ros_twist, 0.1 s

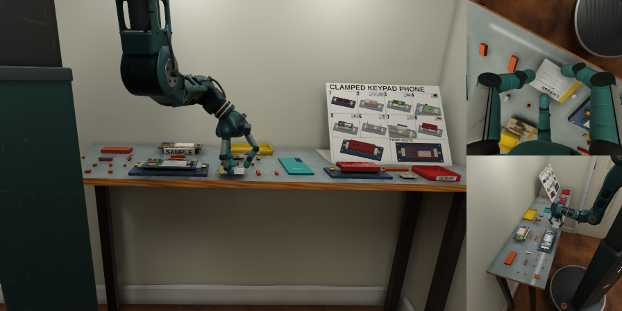R 397 80 28, 12 -12 -98, -70 69 -18, 48, tips 0 -24 148, 32 19 152, -32 18 152. Base. Camera -163 -530 296, 64 72 -28, 75 -66 3

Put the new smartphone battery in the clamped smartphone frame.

twist: {linear: {x: 0.000, y: 0.000, z: 0.000}, angular: {x: 0.00, y: 0.00, z: 0.00}}
gripper: {position: 0.033}
thumb: {thumb_x: 0.000, thumb_y: 0.000, thumb_z: 0.000}
index: {index_x: 0.000, index_y: 0.000, index_z: 0.000}
middle: {middle_x: 0.000, middle_y: 0.000, middle_z: 0.000}
cmd_vel: {linear: {x: 0.000, y: 0.000}, angular: {z: 0.00}}
